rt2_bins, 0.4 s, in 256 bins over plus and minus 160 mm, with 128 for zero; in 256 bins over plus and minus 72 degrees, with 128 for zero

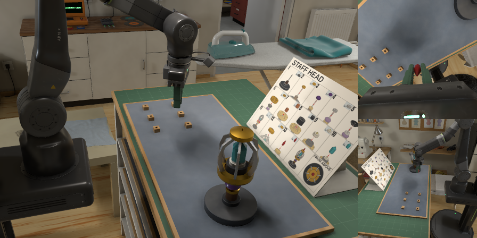R 450 -9 1053, 0 0 -100, -45 -89 0, 18. Base. Camera 146 -908 1539, 28 82 -50, 95 -30 4

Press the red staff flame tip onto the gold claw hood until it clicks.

0 143 59 157 128 128 128 254 128 128 128
